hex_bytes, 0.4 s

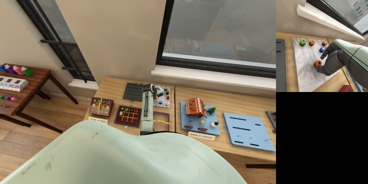R 163 858 535, 0 100 0, 82 0 58, 17, tips 20 31 148, 20 82 150, 8 52 89, -13 48 79. Base. Head 44 56. Camera 915, 0 83 56, 100 0 0

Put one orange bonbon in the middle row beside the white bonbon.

8007FE878800800800DBB800800800800800800800800800800800800800800800800800
